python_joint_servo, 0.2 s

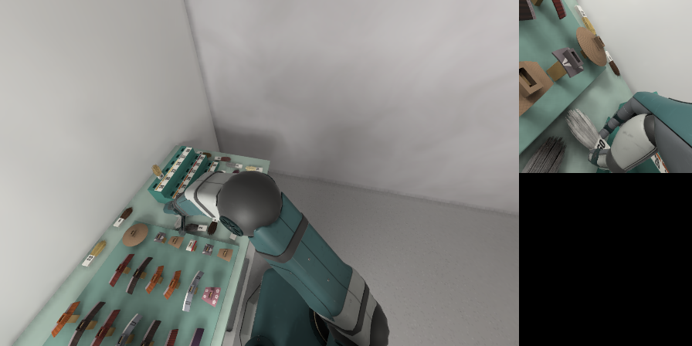R joints -70 41 99 0 -24, 274 593 31, 26 0 -96, 1 100 0, 10, tips 15 28 124, 15 62 126, 6 44 69. Torso joints 478. Base. Head 13 50. Camera 15 191 715, 63 15 -77, 23 -97 0
arm.servo_j([-1.224, 0.719, 1.719, 0.007, -0.423])
arm.gripper.move(0.010)
arm.move_thumb(0.015, 0.028, 0.124)
arm.move_index(0.015, 0.062, 0.126)
arm.move_middle(0.006, 0.044, 0.069)
torso.move(0.478)
base.move(0.000, 0.000, 0.000)
head.move(0.233, 0.873)

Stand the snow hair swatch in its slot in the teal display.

arm.servo_j([-1.201, 0.671, 1.699, 0.043, -0.339])
arm.gripper.move(0.000)
arm.move_thumb(0.016, 0.034, 0.123)
arm.move_index(0.017, 0.056, 0.124)
arm.move_middle(0.006, 0.044, 0.066)
